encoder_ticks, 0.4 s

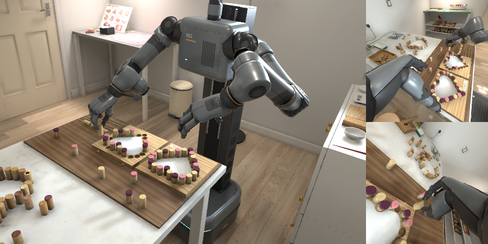R joints 36 30 -49 104 6 -91 53, 598 -101 127, 5 -26 -97, 100 -1 6, 7, tips 16 29 123, 25 61 125, 6 45 63, -14 42 56. L joints 21 60 8 101 99 -97 3, 512 329 282, -36 -36 -86, -82 57 10, 96, tips 17 13 122, 29 -106 123, 6 -107 125, -18 -107 121. Torso joints 630. Base. Camera 1107 771 675, -67 -58 -47, -68 74 6
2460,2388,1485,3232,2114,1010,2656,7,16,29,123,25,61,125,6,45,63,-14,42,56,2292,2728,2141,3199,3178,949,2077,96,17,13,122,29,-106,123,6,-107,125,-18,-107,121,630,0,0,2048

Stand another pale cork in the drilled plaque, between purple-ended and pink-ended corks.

2457,2361,1443,3223,2085,999,2698,0,18,39,121,24,52,121,6,45,63,-13,42,57,2292,2728,2141,3200,3178,949,2077,96,17,13,122,29,-106,123,6,-107,125,-18,-107,121,631,0,0,2048
